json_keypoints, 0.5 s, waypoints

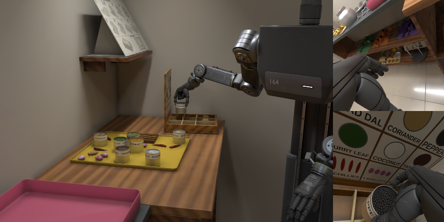R -65 -714 123, 18 4 -98, 21 -98 0, 34, tips 13 7 105, 13 70 105, 5 38 53, -9 35 47, -18 35 43. L 266 149 4, 0 0 -100, -98 18 0, 81, tips 13 10 103, 18 -89 104, 3 -90 105, -11 -90 102, -24 -88 86. Base. Camera 1141 583 521, -63 -74 -24, -76 65 0
{"right": {"points": [-86.8, -719.0, 240.7, -70.6, -687.7, 122.8, -59.1, -740.8, 122.8], "thumb": [12.9, 6.7, 104.9], "index": [13.1, 69.6, 105.5], "middle": [5.2, 37.7, 52.9], "ring": [-8.5, 35.2, 47.2], "little": [-18.4, 34.9, 42.6]}, "left": {"points": [266.0, 149.0, 124.0, 216.9, 158.3, 3.8, 316.0, 140.6, 4.1], "thumb": [12.6, 10.3, 103.3], "index": [17.7, -89.0, 104.3], "middle": [3.3, -89.5, 105.3], "ring": [-10.6, -90.1, 102.1], "little": [-23.7, -87.9, 85.7]}, "base": [0.0, 0.0, 0.000]}

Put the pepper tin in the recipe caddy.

{"right": {"points": [-121.6, -770.8, 235.6, -103.3, -749.3, 117.4, -98.5, -788.0, 117.5], "thumb": [13.7, 20.4, 103.9], "index": [14.1, 54.8, 103.7], "middle": [5.2, 37.7, 52.8], "ring": [-8.7, 34.9, 47.6], "little": [-18.2, 34.9, 42.5]}, "left": {"points": [266.9, 149.2, 123.7, 217.7, 158.4, 3.6, 316.7, 140.8, 3.8]}, "base": [0.0, 0.1, 0.000]}
